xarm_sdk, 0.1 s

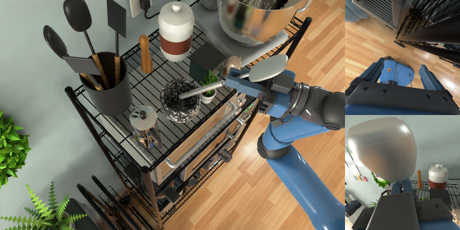R 591 -184 1799, 90 43 3, 43 -90 0, 11. L 435 224 895, 14 -7 -99, 33 -94 11, 94. Camera 431 160 2349, 31 -31 -90, -70 -72 1
right.set_servo_cartesian([591.1, -183.5, 1799.0, -0.3, -88.5, -154.1])
right.set_gripper_position(98)
left.set_servo_cartesian([435.2, 223.6, 895.4, 173.7, -6.5, 20.1])
left.set_gripper_position(850)

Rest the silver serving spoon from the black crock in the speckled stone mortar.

right.set_servo_cartesian([598.0, -178.3, 1759.1, -3.6, -86.4, -150.6])
right.set_gripper_position(3)
left.set_servo_cartesian([435.6, 223.9, 895.0, 173.6, -6.5, 20.1])
